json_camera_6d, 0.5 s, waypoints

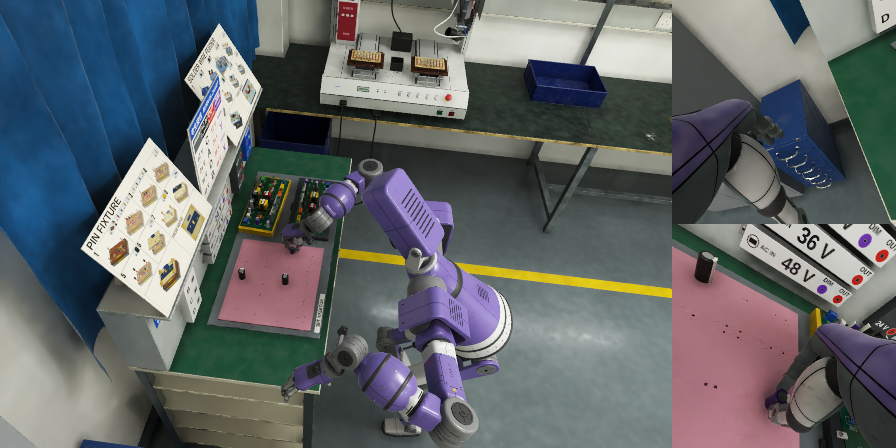R -169 93 1857, -6 67 74, -93 -30 21, 6, tips 15 30 124, 16 58 126, 7 44 72, -10 40 65. L -79 446 1330, -6 67 74, 98 -10 17, 96, tips 15 12 123, 21 -106 124, 4 -106 125, -13 -107 122. Base. Camera 1480, 6 -68 -73
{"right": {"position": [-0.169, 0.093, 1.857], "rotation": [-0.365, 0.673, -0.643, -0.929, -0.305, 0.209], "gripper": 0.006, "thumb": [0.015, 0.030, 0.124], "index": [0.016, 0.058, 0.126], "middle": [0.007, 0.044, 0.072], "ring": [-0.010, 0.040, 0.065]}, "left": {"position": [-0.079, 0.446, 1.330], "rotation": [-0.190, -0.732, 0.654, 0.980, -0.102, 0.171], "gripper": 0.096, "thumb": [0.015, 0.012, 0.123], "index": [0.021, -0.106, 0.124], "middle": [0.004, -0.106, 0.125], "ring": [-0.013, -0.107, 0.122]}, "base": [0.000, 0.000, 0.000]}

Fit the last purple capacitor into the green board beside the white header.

{"right": {"position": [-0.162, 0.062, 1.839], "rotation": [-0.365, 0.673, -0.643, -0.929, -0.304, 0.209], "gripper": 0.000, "thumb": [0.016, 0.038, 0.122], "index": [0.017, 0.050, 0.123], "middle": [0.007, 0.044, 0.067], "ring": [-0.010, 0.041, 0.059]}, "left": {"position": [-0.079, 0.447, 1.330], "rotation": [-0.190, -0.732, 0.654, 0.980, -0.102, 0.171], "gripper": 0.096, "thumb": [0.015, 0.012, 0.123], "index": [0.021, -0.106, 0.124], "middle": [0.004, -0.106, 0.125], "ring": [-0.013, -0.107, 0.122]}, "base": [0.000, 0.000, 0.000]}
